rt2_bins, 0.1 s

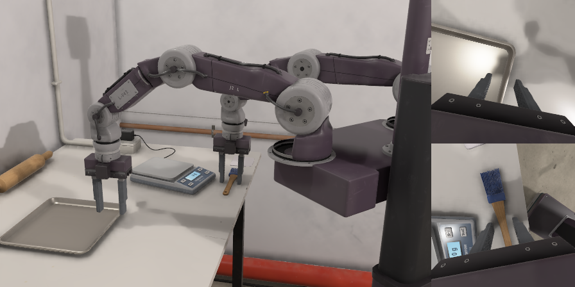R 514 62 15, 1 1 -100, -71 -71 -2, 45. L 465 480 43, 0 0 -100, -70 -71 0, 53. Camera -699 900 632, 80 -51 -32, -54 -84 1

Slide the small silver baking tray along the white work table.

0 128 128 128 128 128 128 152 128 128 128 128 128 128 131
